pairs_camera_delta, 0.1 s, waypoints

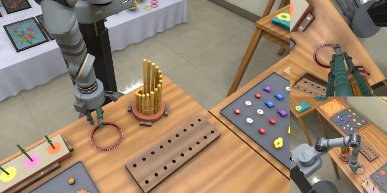R -190 100 864, 0 66 75, -61 -59 53, 34. Base. Camera 752, -1 -66 -75

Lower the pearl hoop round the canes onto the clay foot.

position x=-2 y=+0 z=+2 rotation rx=+0.0 ry=-0.1 rz=+0.0 | base forward=+0 left=+0 turn_left=+0.0
